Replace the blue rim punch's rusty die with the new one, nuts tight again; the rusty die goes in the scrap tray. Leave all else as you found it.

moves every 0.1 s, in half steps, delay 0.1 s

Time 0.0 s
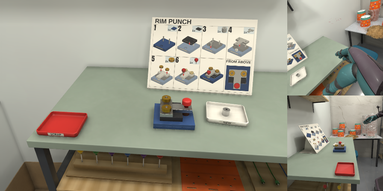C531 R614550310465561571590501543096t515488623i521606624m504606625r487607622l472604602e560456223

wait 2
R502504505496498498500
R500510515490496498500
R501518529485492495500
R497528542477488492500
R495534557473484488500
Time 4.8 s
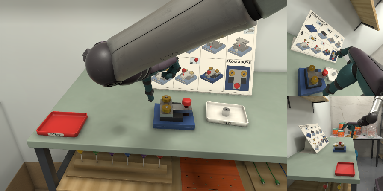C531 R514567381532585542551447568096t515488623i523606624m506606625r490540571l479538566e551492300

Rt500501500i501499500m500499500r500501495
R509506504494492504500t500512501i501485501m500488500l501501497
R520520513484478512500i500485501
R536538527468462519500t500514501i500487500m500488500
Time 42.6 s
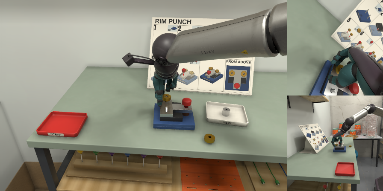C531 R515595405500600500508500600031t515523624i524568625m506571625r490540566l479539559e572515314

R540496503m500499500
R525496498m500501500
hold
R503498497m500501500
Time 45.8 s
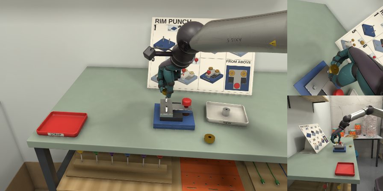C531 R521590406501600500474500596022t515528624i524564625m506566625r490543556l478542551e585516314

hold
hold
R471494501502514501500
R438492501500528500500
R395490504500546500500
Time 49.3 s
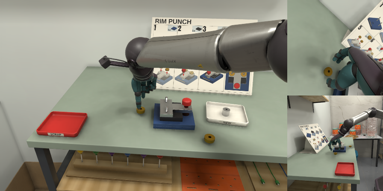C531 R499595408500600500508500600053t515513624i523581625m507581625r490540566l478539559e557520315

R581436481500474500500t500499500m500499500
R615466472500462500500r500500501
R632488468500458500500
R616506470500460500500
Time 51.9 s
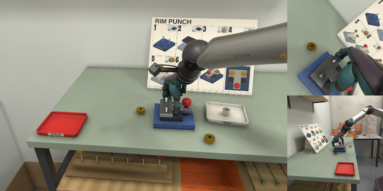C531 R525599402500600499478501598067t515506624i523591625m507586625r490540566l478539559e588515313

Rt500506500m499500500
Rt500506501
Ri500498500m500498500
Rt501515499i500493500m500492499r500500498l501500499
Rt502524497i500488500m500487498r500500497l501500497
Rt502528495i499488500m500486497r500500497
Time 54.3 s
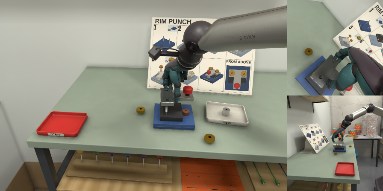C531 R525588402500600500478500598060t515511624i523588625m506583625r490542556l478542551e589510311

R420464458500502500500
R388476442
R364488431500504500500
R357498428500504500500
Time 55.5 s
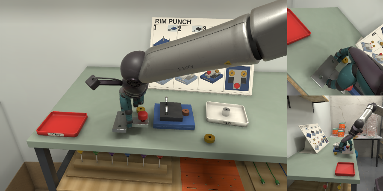C531 R489603385499600499482500598060t514511624i523588626m506583625r490542556l478542551e564514314

R502530496
hold
hold
hold
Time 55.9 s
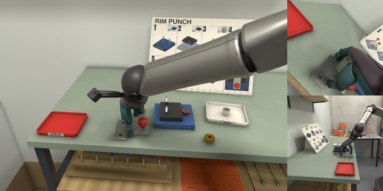C531 R489609385499600500482500598060t514511624i523588626m506583625r490542556l478542551e563516314

R502502496t502521497i499491500m500489498r500501500
Rt501507500i500497500m500496500
Rt500499500i500501500m500501500r500499500
Rt500497500i500503500m500503500r500499500
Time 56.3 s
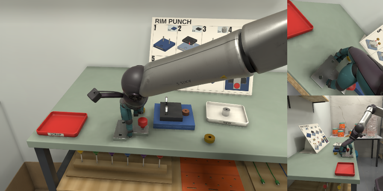C531 R489609385499600500482500598061t515509624i523588625m506584625r490543556l478542551e563516314

Rt500496500i500505500m500506500
Rt500489500i500510500m500511501r500499504l500498503
Rt500491500i500506500m500512500l500499503
Rt500495500i500499500m500511500r500499507l501498506
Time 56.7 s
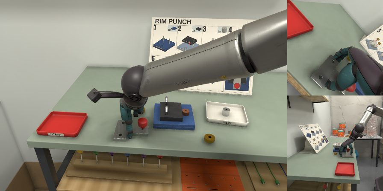C531 R489609385499600500482500598077t515502625i523597626m506589625r490541558l478541552e563516314

R503496499t501500500m500508500l501500504
R503472499r500500504l500500503
R503442499t500501500r500500502l500500502
R501410498m500497500r500500502
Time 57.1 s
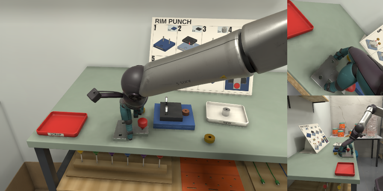C531 R489607385499600499482500598082t515499624i523594626m506599625r490540564l478540557e564515314

R505394498m500495500
R533400506500504500500m500495500l500499501
R566416514500510500500
R604446526501516498500
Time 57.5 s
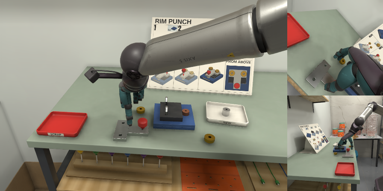C531 R491592385499600500482500598079t515500624i523594626m506594625r490540566l478539559e569507311

R632470532501522498500l501500501e564466484
R650488537501524498500e568474484
R655496540500526500500
R653498539500524500500
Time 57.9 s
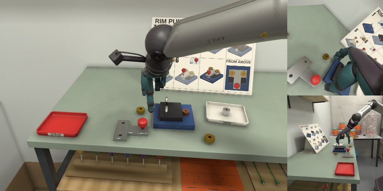C531 R512587391500600500494500600079t515500624i523594626m506594625r490540566l479539560e580501308

R644504535500522500500
R613518526500518500500
R578532517
R542532508500508500500
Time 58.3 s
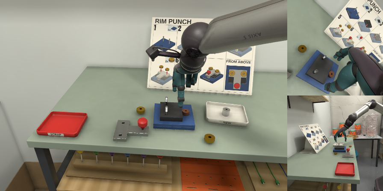C531 R533588397499600500506500600079t515500624i523594626m506594625r490540566l479539560e588502307

hold
R506506501501502498500
hold
R501498498
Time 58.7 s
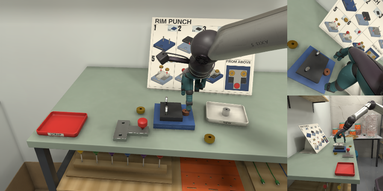C531 R537592398500600500508500600079t515500624i523594626m506594625r490540566l479539560e589503308

hold
Rm500499500
Rt500497500i498504500m499488499
Rt500493500i495508500m499462481
Rt500490499i493510498m499455463
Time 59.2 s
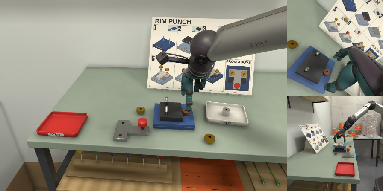C531 R537592398500600500508500600078t515498624i522596626m506586624r490540566l479539560e588503308

Rt500491499i494507498m500468457
Ri498503499m501487472
Ri498504499m501497489
Rm501499493
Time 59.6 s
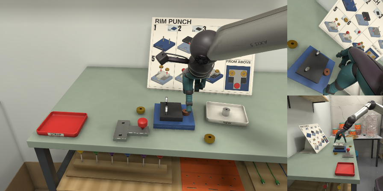C531 R536592398500600500508500600071t515488623i516605624m506544580r490540566l479539560e588503307

hold
hold
R502512496t500508501i500495501
R502528496t500518501i500488501
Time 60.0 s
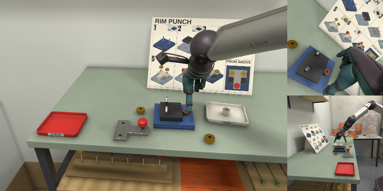C531 R536592398500600500508500600071t515488623i515604624m506544574r490540566l479539560e588503308

R502540496t500517501i500488500
R501544498t500514500i500492499
R501544498t500514500i500491499
R501542498t500514500i500487500
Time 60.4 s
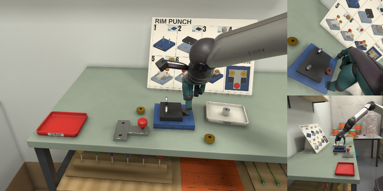C531 R536598398500600500508500600044t515508624i515590625m506544574r490540566l479539560e588506309

R503530497t500511500i500487500
Rt500503500i500489500
R501504498t500501500i500495500
Rt500501500i500497500
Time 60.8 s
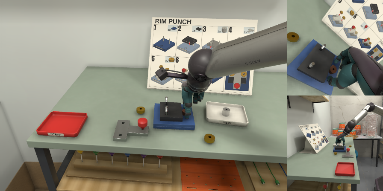C531 R537603398500600500508500600025t515519624i515575625m506544574r490540566l479539560e587508310

Rt500499500i500499500
Rt501509499i501489499m500500499r500500499l500500499
Rt502519496i503480495m500500497r500500497l500500497
Rt502524494i503476493
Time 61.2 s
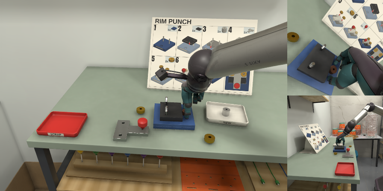C531 R537603398500600500508500600012t515527623i516564624m507544573r490540565l479539559e587508310

Rt501516496i502484495m500500497r500500497l501500497
Rt500507498i500492498m500500497r500500497l501501497
Rm500500497
Ri501491498m500500497r500500497l500500498
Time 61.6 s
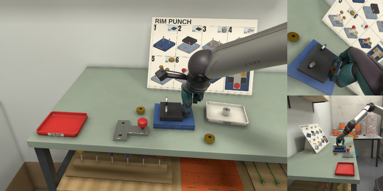C531 R536603398500600500508500600010t515529623i516563624m507544569r490540561l479540555e587508310

Rt501510498i502489497m500500497r500500497l500500498
hold
Rm500500497r500501498l500501498
hold
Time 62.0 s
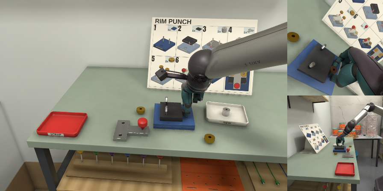C531 R536603398500600500508500600009t516529623i516563624m507544566r490540558l479540553e587508310

hold
Rm500501498r499501499l500501499
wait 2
R502482496r500501499
R502464496
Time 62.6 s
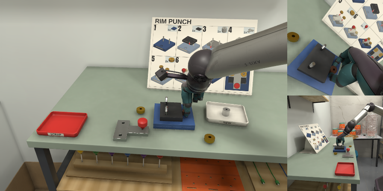C531 R536603398500600500508500600010t516529623i516563624m507545563r490542557l478542551e587508310

R502450496
R502446496
R503462499
R503476499
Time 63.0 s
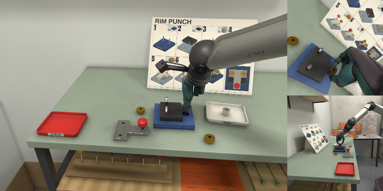C531 R537596397500600500508500600010t515529623i516563624m507545563r490542556l478542551e588504308

hold
hold
hold
hold
R499466497
